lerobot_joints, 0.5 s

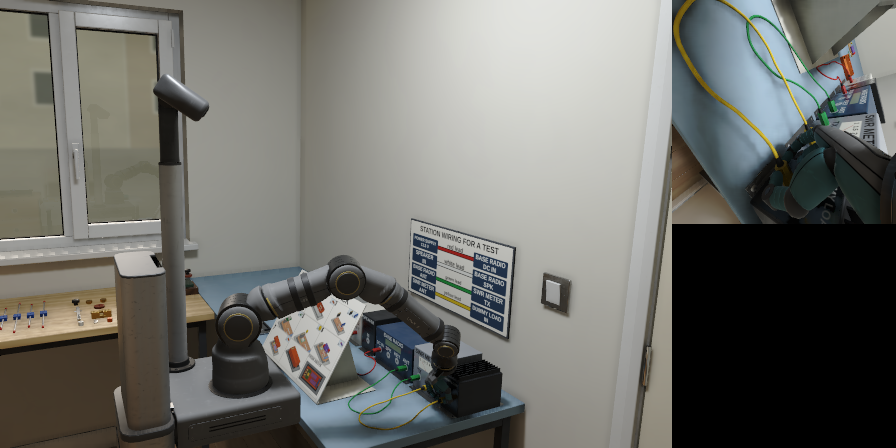R joints 20 60 4 69 32 48 -141, 589 -92 32, 34 -23 -91, -5 96 -26, 8, tips 17 25 89, 16 53 91, 6 38 53. Torso joints 587. Base. Camera -273 -1195 760, 43 89 -18, 90 -43 2
{"j1.pos": 19.8, "j2.pos": 60.5, "j3.pos": 4.0, "j4.pos": 69.4, "j5.pos": 32.5, "j6.pos": 48.1, "j7.pos": -141.2, "grip.pos": 10, "thumb_x.pos": 17.5, "thumb_y.pos": 24.5, "thumb_z.pos": 89.1, "index_x.pos": 15.8, "index_y.pos": 52.5, "index_z.pos": 91.2, "middle_x.pos": 5.5, "middle_y.pos": 37.8, "middle_z.pos": 53.2, "t1.pos": 586.7, "forward.pos": 0.0, "left.pos": 0.0, "turn_left.pos": 0.0}

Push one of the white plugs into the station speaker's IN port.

{"j1.pos": 19.8, "j2.pos": 60.4, "j3.pos": 4.0, "j4.pos": 69.4, "j5.pos": 32.5, "j6.pos": 48.1, "j7.pos": -141.2, "grip.pos": 17, "thumb_x.pos": 14.9, "thumb_y.pos": 20.6, "thumb_z.pos": 90.4, "index_x.pos": 13.9, "index_y.pos": 57.5, "index_z.pos": 91.2, "middle_x.pos": 5.5, "middle_y.pos": 37.1, "middle_z.pos": 61.4, "t1.pos": 586.7, "forward.pos": -0.3, "left.pos": 0.0, "turn_left.pos": 0.0}
